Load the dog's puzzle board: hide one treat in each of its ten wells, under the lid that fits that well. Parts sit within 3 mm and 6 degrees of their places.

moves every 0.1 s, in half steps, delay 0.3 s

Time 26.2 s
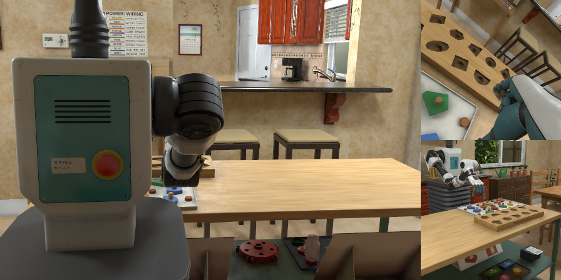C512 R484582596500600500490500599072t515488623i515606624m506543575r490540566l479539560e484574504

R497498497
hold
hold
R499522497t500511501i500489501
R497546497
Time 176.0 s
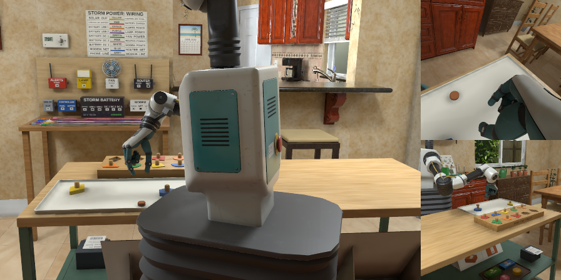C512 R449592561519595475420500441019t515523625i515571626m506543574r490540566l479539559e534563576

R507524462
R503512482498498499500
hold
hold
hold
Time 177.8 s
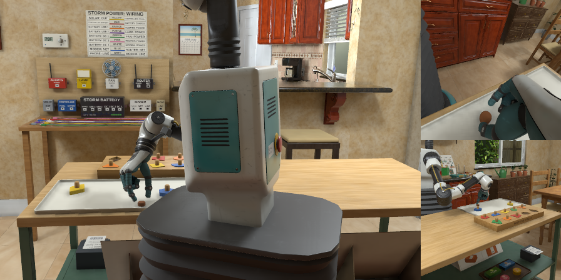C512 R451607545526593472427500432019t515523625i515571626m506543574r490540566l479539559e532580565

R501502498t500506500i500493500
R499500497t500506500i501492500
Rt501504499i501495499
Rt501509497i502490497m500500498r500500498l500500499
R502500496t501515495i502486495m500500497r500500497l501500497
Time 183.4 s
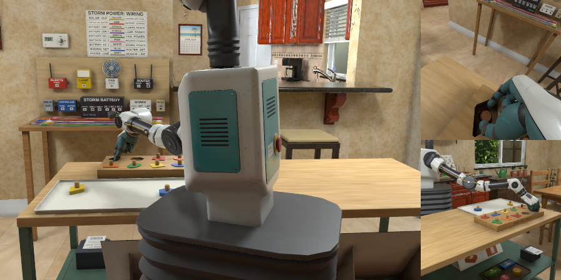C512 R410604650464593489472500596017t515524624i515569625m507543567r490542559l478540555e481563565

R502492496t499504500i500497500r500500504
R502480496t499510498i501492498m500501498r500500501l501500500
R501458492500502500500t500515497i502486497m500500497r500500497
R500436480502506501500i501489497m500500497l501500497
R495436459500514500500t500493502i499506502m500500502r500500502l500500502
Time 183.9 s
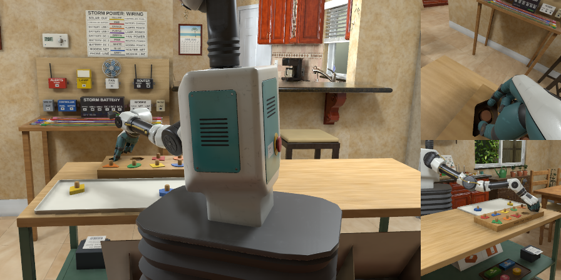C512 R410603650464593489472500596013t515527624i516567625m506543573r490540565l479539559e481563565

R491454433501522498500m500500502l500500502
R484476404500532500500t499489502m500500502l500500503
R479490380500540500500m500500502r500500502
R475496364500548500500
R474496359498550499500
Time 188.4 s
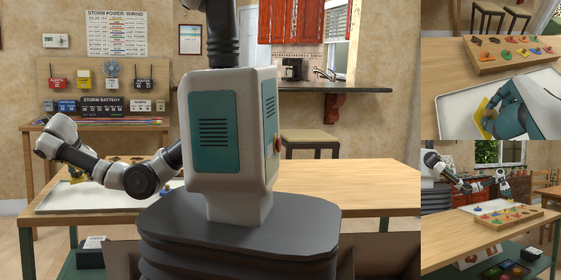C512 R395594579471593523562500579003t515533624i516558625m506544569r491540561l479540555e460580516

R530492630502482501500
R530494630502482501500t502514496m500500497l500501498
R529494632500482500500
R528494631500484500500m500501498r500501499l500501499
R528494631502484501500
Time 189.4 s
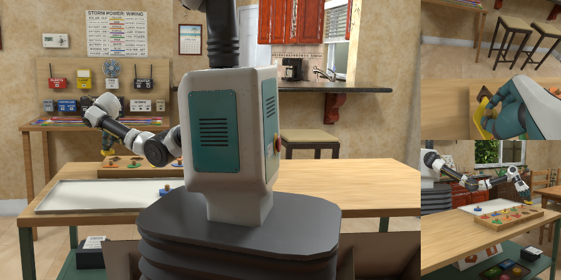C512 R408589639466593514539500592004t516533624i516558625m507545563r490541556l478542551e470565555

R504502510
hold
hold
hold
hold
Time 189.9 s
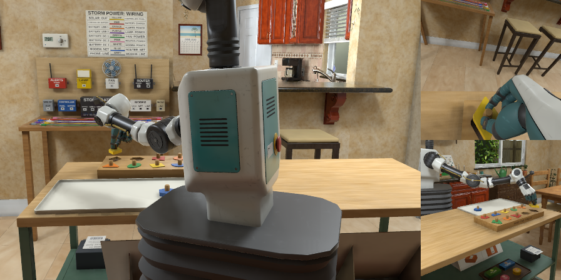C512 R410591650465593513534500594004t516533624i516558625m507545563r490543556l478542551e470560558

hold
R502496494
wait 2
R502494496
hold
R502498496
R501512498500498500500
R501526498
R501528498500498500500
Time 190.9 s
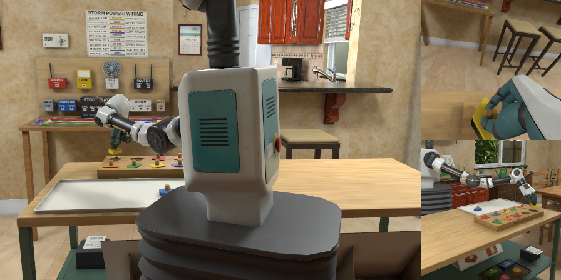C512 R410591650465593513534500594004t516533624i516558625m507545563r490543556l478542551e470561558

R501520498
R503512497
R503508497
R503506497
R502506496
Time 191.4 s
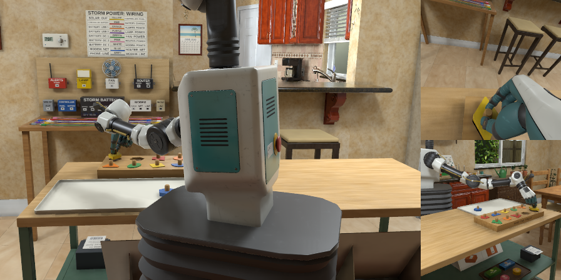C512 R410597650465593513533500594004t516533624i516558625m507545563r490543556l478542551e470562558

R502510496
R502512496t503514495
hold
R504500495
hold
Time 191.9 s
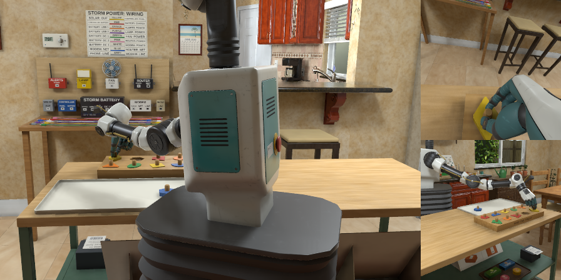C512 R410600650465593513533500594004t516533624i516558625m507545563r490543556l478542551e470562558

hold
hold
R502496496t501507498i501493498
R502494496t500499500i500499500
Rt500498500i500502500
R502492496t500496500i499504500
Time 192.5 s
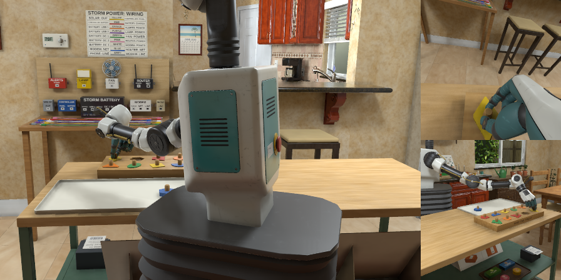C512 R410601650465593513533500594004t517533624i516558625m507545563r490543556l478542551e470562558

R502484496t500494500i499508500m500500502r500499502l500499501
R504470495500498500500t499494500i499508500m500497504r500497503l501497503
R508456492500494500500t499497500i499505500m500500505r500498506l501498505
R512450488500488500500m500499507r500499504
R519462480499476502500m500500503l500500502
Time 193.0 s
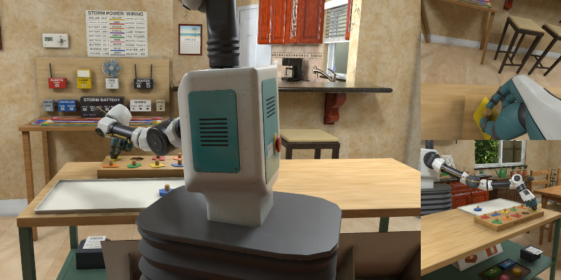C512 R409599650465593512533500594013t516527624i516565625m507545564r490542557l478541552e470562558

R528480469499464502500m500500502r500500502l500500502
R537494457500450500500m500500502
R544496447500440500500r500500502
R546496443500434500500r500500502l500500502
R546494441500434500500m500500502r500500502
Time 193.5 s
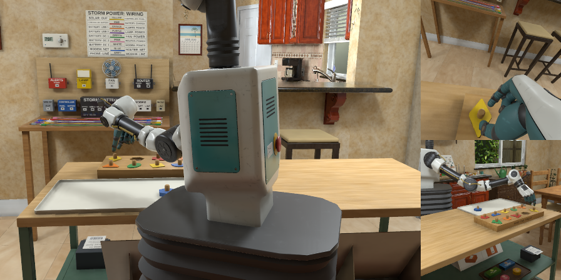C512 R413592645463593506515500599016t515526624i515568625m507543570r490541562l479539557e483572561

R544494442499434502500r500500502
R544496441499434502500m499500502
R544496441497432501500m499501502
R544496441498432499500
R544494442498434499500
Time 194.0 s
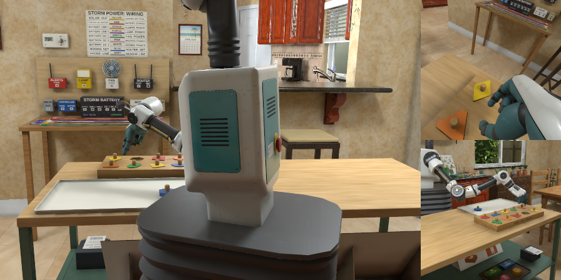C512 R424592632465593487463499593015t515526624i515568625m507543573r490540565l478539559e514576569

R542494442499434502500
R542494442497434501500
R542494442497434501500
R544494442499434502500
R543494444499434502500
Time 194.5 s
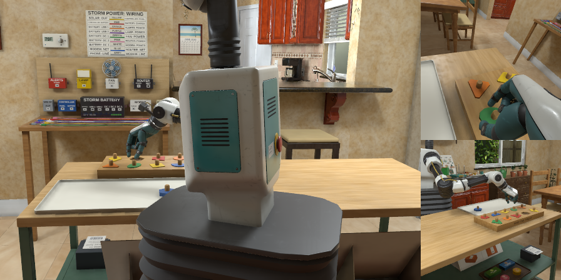C512 R435592617478593470419500559016t515526624i515569625m506544574r490540566l478539559e537557579

R542492442499434502500
R541494439497434501500
R543494440500434500500
R543496440500434500500
R541494439500434500500
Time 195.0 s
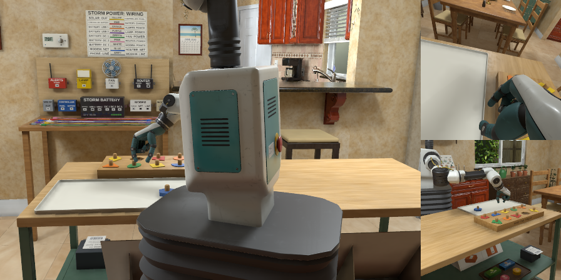C512 R445592602497593463400500507016t515526624i515569625m506544574r490540566l478539559e541544582

R542494437498434499500
R542494437498434499500
R543496438498434499500
R542496435500434500500
R542498437500436500500
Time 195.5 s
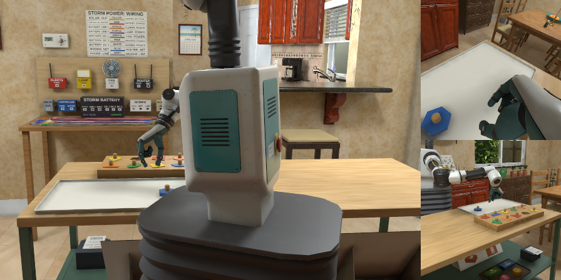C512 R456592588517593467411500454016t515526624i515569625m506544574r490540566l478539559e538549581

R537508442500442500500
R532520450498450499500
R524528464498464499500
R516526477500478500500
R507516488500488500500
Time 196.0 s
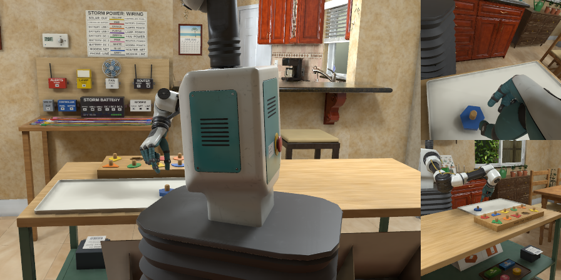C512 R466593574531593480446500416016t515526624i515569625m506544574r490540566l478539559e535558579

hold
hold
hold
hold
hold
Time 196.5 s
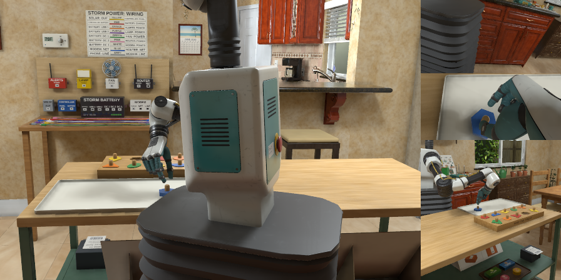C512 R469598570534593484459499409016t515526624i515569625m506544574r490540566l478539559e534562577

hold
R501498498
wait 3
R502516501
R502532501
R502538501
R501526498t500503501i500495500
R501516498
R499506497t499504500i500494500
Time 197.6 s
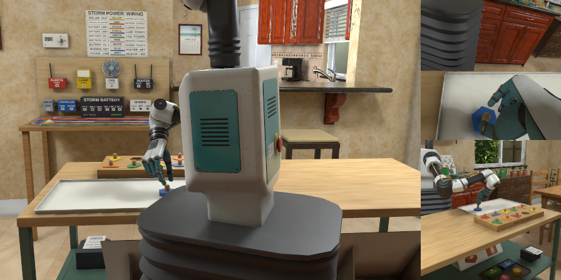C512 R469603571534593484459499409016t515526624i515569625m506544574r490540566l478539559e533566575

Rt500505500i501494500
Rt500505500i501494500
Rt500505500i501494500
Rt500501500i500498500
Rt500506498i500494498m500500499
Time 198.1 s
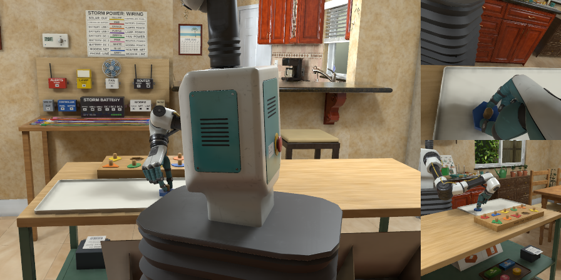C512 R469606571534593484459499409007t515531625i516561626m506544575r490540566l478539559e533568574

R501490498t501511496i502489495m500500497r500500497l501501498
R501478498t501515495i502485494
R499460502500504500500i502487495m500500497r500500497l501501497
R496440509500508500500m500500497r500500497
R488428528500516500500m500500497l500500498
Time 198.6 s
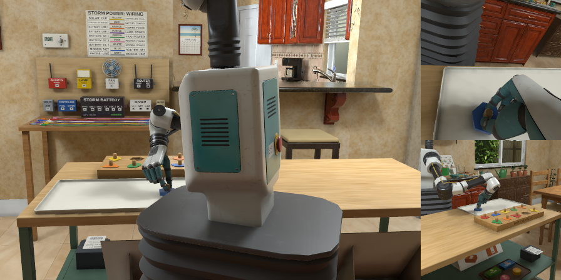C512 R469605571534593484459499409004t515533624i516558625m506544572r490541563l479540558e533567575

R480426548500528500500m500500497r500500497l500500498
R470440567500542500500
R463464584500552500500m500500497r500501497l500501498
R459482593500560500500
R461494594500562500500m500500497r500501498l500501498
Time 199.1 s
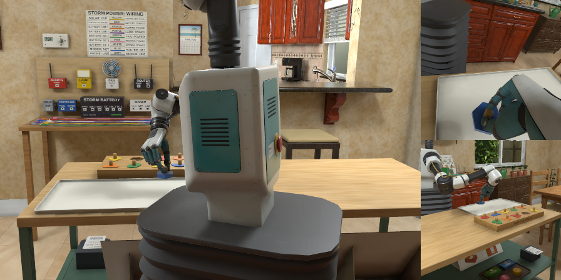C512 R465590579531593478443499418004t515533624i516558625m506544568r490540560l479540554e532557579

R463496589503562499500
R465498583503562499500t502515496m500500497r499501498l500501498
R468498577502562501500
R469498574502562501500
R471498570502564501500
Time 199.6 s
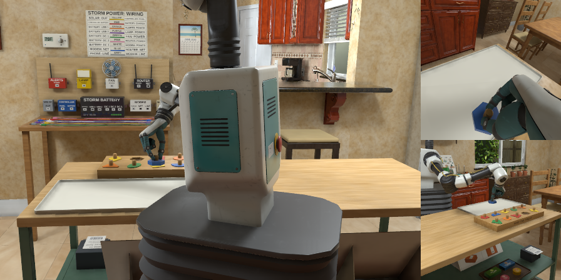C512 R455588602517592466410500456004t515533624i516558625m506545565r490542557l478542552e527556580

R472498566502564501500
R476498563502564501500
R474498561502564501500
R475498559503564499500
R477498555503562499500
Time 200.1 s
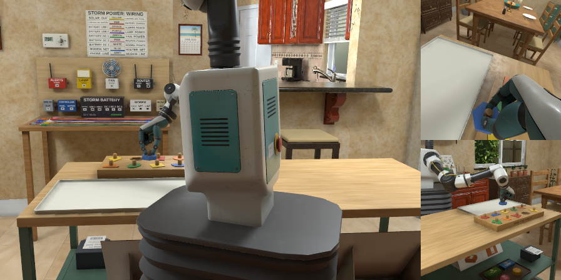C512 R447588619497592462400500507003t515533624i516558625m506545563r490542556l478542551e528555581

R476498553502564501500
R476498551502564501500
R477498549500564500500
R475496548500562500500
R476498546502564501500
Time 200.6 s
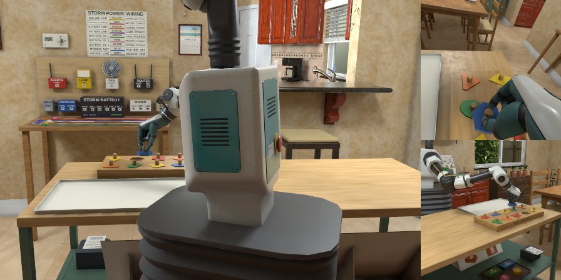C512 R440588634479593469418500557003t515533624i516558625m506545563r490542556l478542551e528558580

R476498546503564499500
R478500543503560499500
R479504535503552499500
R485510526503540499500
R489512517501528498500
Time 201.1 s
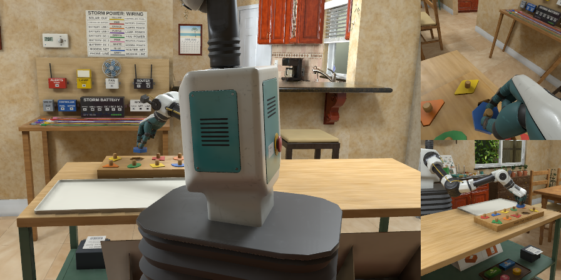C512 R434588647466592483456500590003t515533624i516558625m506545563r490542556l478542551e516566576

R494508508500518500500
hold
hold
R502496496
hold
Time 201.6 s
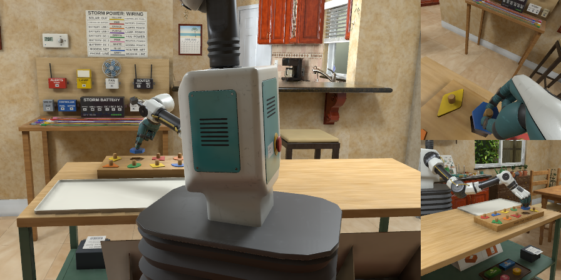C512 R432591652463593491477500597003t515533624i516558625m506545563r490542556l478542551e506569572

R501498498
R499512497502504501500
R497526497502506501500
R498530495500506500500
R501522498
R501514498
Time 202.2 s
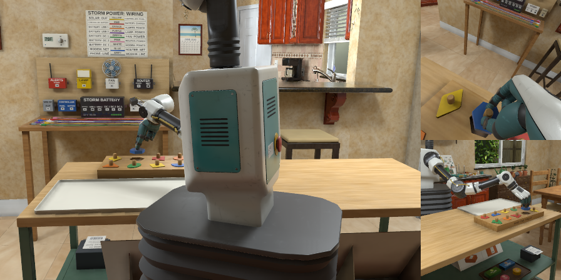C512 R431593652463593492479500598003t515533624i516558625m506545563r490542556l478542551e506571571

R502508496
R502504496
R502506496
R502510496
R502512496
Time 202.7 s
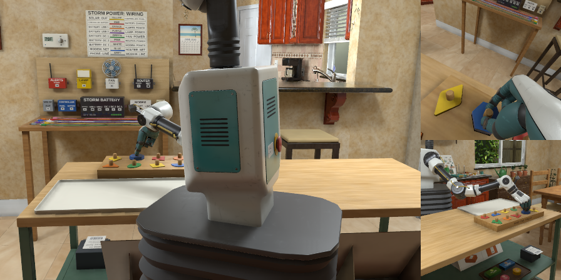C512 R431598652463593493481500598003t515533624i516558625m506545563r490542556l478542551e506572570

R503508499
hold
hold
hold
R502498496t502511497i502490497r500501500
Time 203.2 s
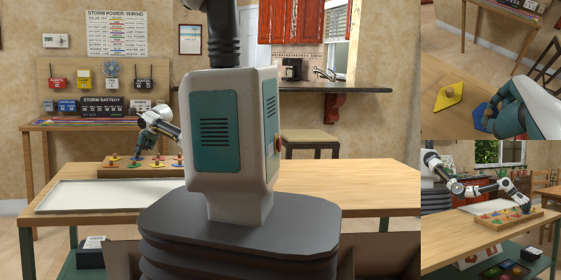C512 R431601652463593493481500598004t515533624i516558625m506545563r490542556l478542551e506573570

R502496496t501504499i501497499
Rt500499500i500501500r500499500
R502494496t500497500i499503500r500499500
R502484496t500495500i499505500
R500470496t500498500i500501500m500500502r500499502l500499501
R498448488500498500500t500493500i500507500m500499504r500499504
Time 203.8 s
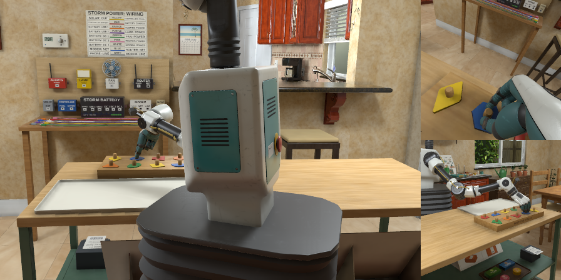C512 R431601652463593493481500598006t516532625i516561625m506545563r490542556l478542551e506573570

R497432477500494500500t500483500i500518500r500499503l501498505
R494424456500488500500t499472500i499529500m500498505r500499506l501499503
R490420437500482500500t500466499i500535499m500500506l501498504
R484388413500474500500t500474498i500525498m500500506l501498503
R481360396500468500500m500501504r500500502
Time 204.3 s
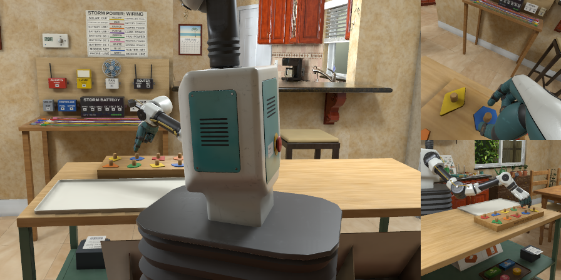C512 R430589648463593491477500597033t515514625i515580626m506543568r490540560l479540555e507571572

R480388387500464500500r500500502l500500502
R481446386500464500500
R482490397498468499500
R485498416498474499500r500501501l500500501
R489496439498480499500
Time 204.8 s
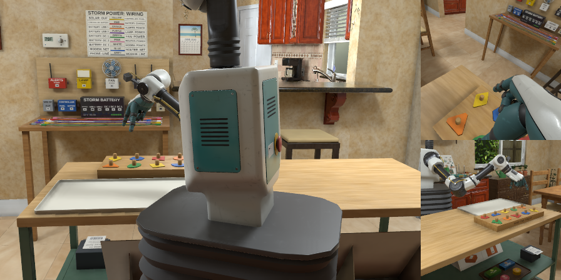C512 R426567624466593484454499589072t515488623i515605624m506543574r490540565l479539558e512567575

R492496458498486499500
R497496477
hold
hold
R502496496
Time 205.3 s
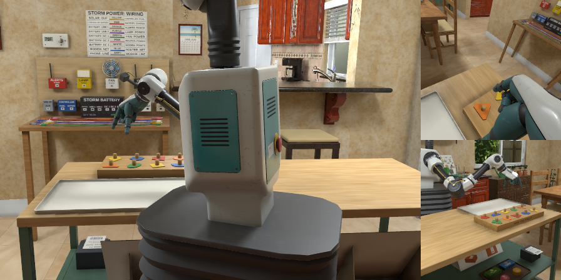C512 R423567611470593478441500581072t515488623i515605624m506544574r490540566l479539559e513569574

hold
hold
hold
hold
hold
hold
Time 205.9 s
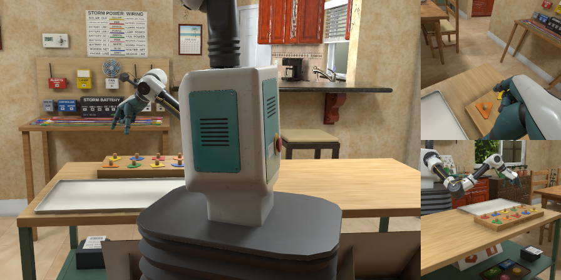C512 R423567610470593478441500581072t515488623i515605624m506544574r490540566l479539559e513569574

hold
hold
hold
hold
hold
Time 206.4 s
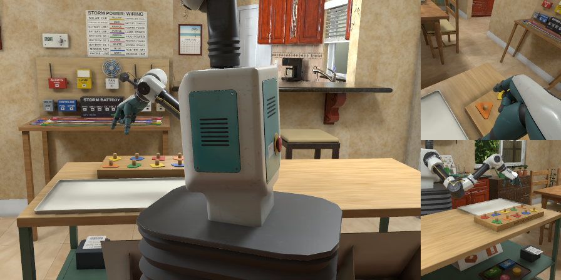C512 R423567610470593478441500581072t515488623i515605624m506544574r490540566l479539559e513569574

done
